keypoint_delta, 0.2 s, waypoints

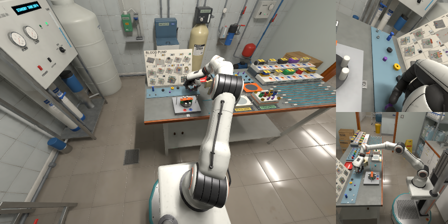R 194 628 766, 0 100 1, -91 -1 42, 0, tips 24 50 155, 26 79 158, 9 61 92, -14 58 82, -30 58 75. Base. Camera 671, 0 77 64, 100 0 0

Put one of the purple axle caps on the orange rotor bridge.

R479478464504500498496500501t501504498i500496498m500502500r499502499l500501500 B500500500
